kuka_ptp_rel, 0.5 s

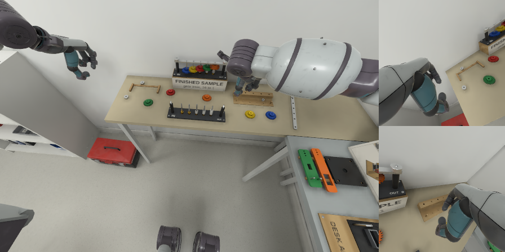R joints 108 40 -93 111 47 -103 119, 726 -167 106, 3 -1 -100, 64 -77 3, 10, tips 24 36 133, 26 80 135, 9 54 93. L joints 83 88 -57 118 66 -59 39, 639 490 206, 1 1 -100, -100 -5 -1, 18, tips 24 -31 133, 26 -85 136, 9 -54 93. Torso joints 437. Base. Camera 205 10 577, 53 8 -84, 15 -99 0

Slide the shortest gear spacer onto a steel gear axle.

R: PTP_REL {A1 -3.67, A2 0.20, A3 2.21, A4 -15.34, A5 4.50, A6 -4.57, A7 11.71}
R: GRIP(10.0)
L: PTP_REL {A1 0.12, A2 0.03, A3 0.12, A4 0.02, A5 0.11, A6 -0.11, A7 -0.06}
L: GRIP(17.8)
SET_torso({t1 -1.2})
